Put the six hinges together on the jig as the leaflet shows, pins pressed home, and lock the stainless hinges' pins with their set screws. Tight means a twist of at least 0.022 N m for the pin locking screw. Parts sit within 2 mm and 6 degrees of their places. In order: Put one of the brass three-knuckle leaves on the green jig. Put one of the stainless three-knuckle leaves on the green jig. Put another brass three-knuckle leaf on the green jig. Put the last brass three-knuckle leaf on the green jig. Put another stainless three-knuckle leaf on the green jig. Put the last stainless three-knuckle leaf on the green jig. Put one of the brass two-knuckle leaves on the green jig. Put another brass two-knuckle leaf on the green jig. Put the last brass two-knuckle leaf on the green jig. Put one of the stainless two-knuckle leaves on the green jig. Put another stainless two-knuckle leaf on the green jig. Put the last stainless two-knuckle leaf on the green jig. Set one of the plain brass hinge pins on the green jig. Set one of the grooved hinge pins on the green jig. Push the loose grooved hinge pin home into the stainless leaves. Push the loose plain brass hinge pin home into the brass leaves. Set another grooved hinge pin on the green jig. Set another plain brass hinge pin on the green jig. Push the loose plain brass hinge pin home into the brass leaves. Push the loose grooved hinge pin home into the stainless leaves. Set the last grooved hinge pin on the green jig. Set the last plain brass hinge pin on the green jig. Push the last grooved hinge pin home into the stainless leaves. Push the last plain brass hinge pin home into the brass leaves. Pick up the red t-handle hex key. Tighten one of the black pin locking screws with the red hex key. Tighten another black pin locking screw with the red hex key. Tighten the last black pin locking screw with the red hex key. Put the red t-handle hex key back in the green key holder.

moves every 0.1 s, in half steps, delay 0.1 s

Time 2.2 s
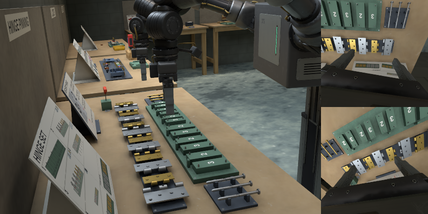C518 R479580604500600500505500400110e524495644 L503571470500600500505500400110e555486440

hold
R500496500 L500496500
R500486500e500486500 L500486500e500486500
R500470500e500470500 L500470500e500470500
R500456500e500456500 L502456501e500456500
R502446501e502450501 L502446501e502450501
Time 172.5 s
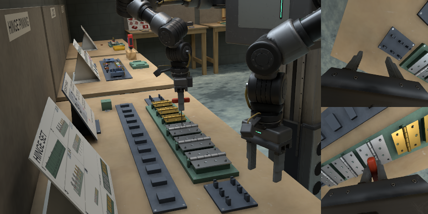C518 R515601552500600500490500600015e471500581 L558605432500600500445500584066e601499408

R500500500500384500500
R502500501500384500500e499498497
R502498501498384499500
R500498500498384499500
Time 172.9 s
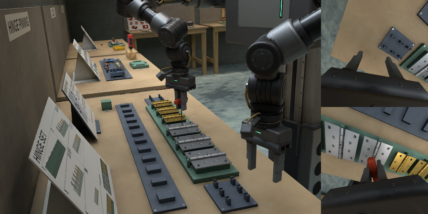C518 R515601552500600500422500562015e471500580 L558605432500600500445500584066e601499408

R500500500500384500500e499498497
R500500500500392500500
R500502500500432500500
R500504500
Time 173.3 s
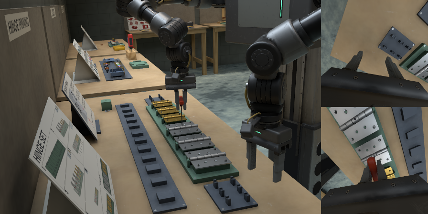C518 R515601552500600500400500492015e471499580 L558605432500600500445500584066e601499408

R500508500
R502510501500508500500
R500508500500542500500
R500504500500578500500e499504502
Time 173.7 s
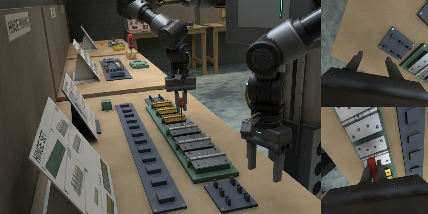C518 R515602552500600500400500492015e471501580 L558605432500600500445500584066e601499408

R500504500500602500500
R500504500498608499500
R500504500498608499500e498500504
R501504498500610500500
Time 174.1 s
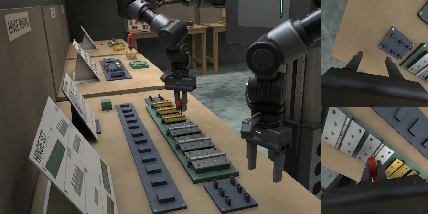C518 R515603552500600500417500555015e471501580 L558605432500600500445500584066e601499408

R501504498500610500500
R499504497500610500500
R499504497498608499500
R498504499498608499500e499504502
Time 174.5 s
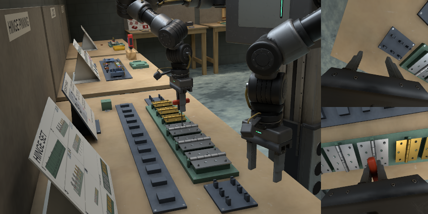C518 R515603552500600501476499597015e471501580 L559605432500600500445500584066e601499408

R497504501499610502500 Le503500499
R498502499499610502500
R498502499502610501500
R498504499500608500500
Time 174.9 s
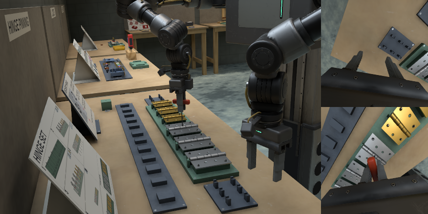C518 R515603552501600500548500587015e471501581 L558605432500600500445500584066e601499408

R498504499500608500500
R498502499499608502500
R498502499499608502500e502498495
R498500499500596500500
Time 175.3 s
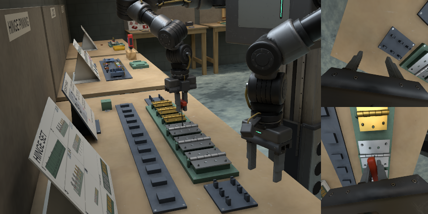C518 R515603552500600500595500531015e471503581 L558605432500600500445500584066e601499408

R498500499500550500500
R498498499499498502500
R498492499499480502500
R498486499499482502500
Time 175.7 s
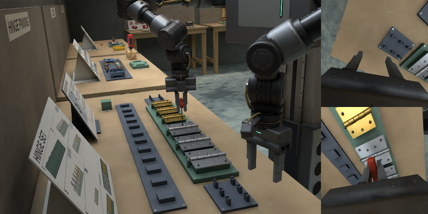C518 R515603552500600500600500506015e471502581 L558605432500600500445500584066e601499408

R498488499500456500500
R502496501500416500500
R500500500500394500500e498498499
R500500500500390500500
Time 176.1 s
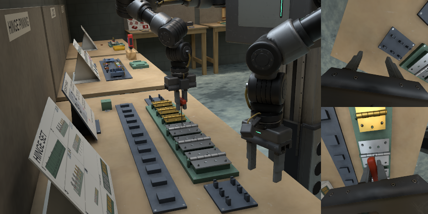C518 R515601552500600500590500544015e471501581 L558605432500600500445500584066e601499408

R500498500500390500500
R500498500500388500500e498496499
R500500500500388500500
R500500500500388500500
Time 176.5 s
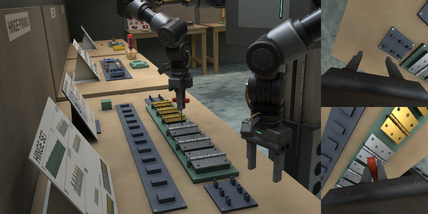C518 R515601552500600500534500594015e471500581 L558605432500600500445500584066e601499408

R502500501500388500500e499498497
R500500500500388500500
R500500500498388499500
R502500501498388499500
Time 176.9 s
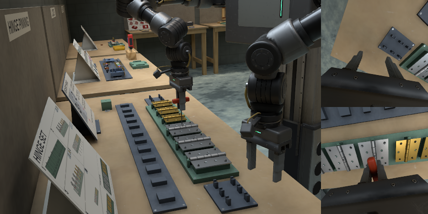C518 R515601552500600500458500591015e471500580 L558605432500600500445500584066e601499408

R500500500497388501500e500496500
R500500500499390502500
R500500500500388500500
R500500500500386500500
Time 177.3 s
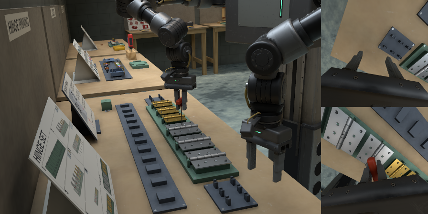C518 R515601552500600500407500537015e471500580 L558605432500600500445500584066e601499408

R500500500500386500500
R499500502500388500500e502494496
R502498501500388500500
R502498501500388500500
